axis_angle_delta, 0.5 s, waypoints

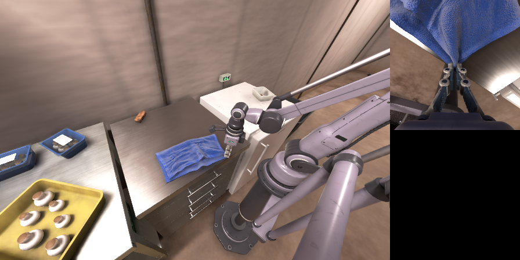R 216 57 25, 0 1 -100, 42 -91 -1, 3. Camera 59 422 521, 52 -51 -69, -70 -72 0

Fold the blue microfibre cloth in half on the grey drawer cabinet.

position: 0.3 -1.5 2.7; rotation: -0.07 0.06 1.00 3.8; gripper: 0.0
